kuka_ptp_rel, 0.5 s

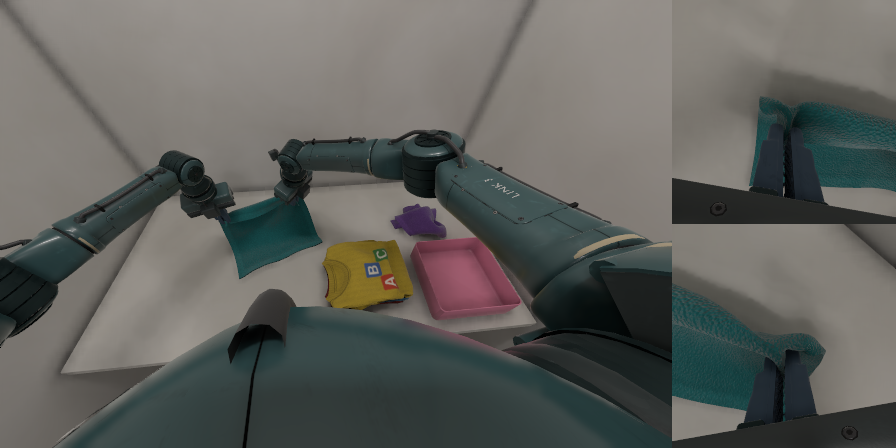R joints 80 5 -102 52 78 -57 11, 629 -13 911, 33 10 -94, 66 -74 15, 4. L joints 64 29 -69 70 60 -79 -134, 596 189 916, 20 -2 -98, 14 -99 5, 4. Torso joints 478. Base. Head -14 50. Camera 104 -19 1401, 62 -16 -77, -24 -97 0

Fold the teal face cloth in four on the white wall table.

R: PTP_REL {A1 -0.24, A2 -0.13, A3 -0.10, A4 -0.45, A5 -0.13, A6 0.19, A7 -0.86}
R: GRIP(1.7)
L: PTP_REL {A1 -0.20, A2 -0.24, A3 -0.05, A4 -0.27, A5 -0.14, A6 0.21, A7 0.21}
L: GRIP(0.8)
